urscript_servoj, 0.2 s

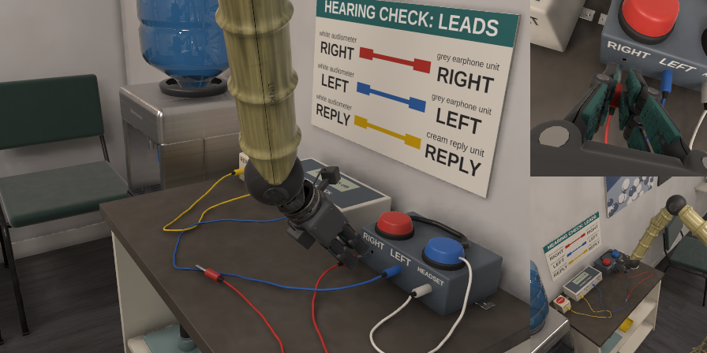R joints 127 21 4 105 35 29 144, 851 -403 56, 63 -25 -73, -38 -92 -1, 13. Torso joints 637. Camera 112 -747 516, 76 53 -38, 58 -81 1
servoj([2.2137, 0.3691, 0.0679, 1.8366, 0.6056, 0.5076, 2.5134])
rq_move(226)
set_torso([0.637])

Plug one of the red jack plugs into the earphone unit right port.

servoj([2.2098, 0.3700, 0.0658, 1.8236, 0.6081, 0.4981, 2.5077])
rq_move(255)
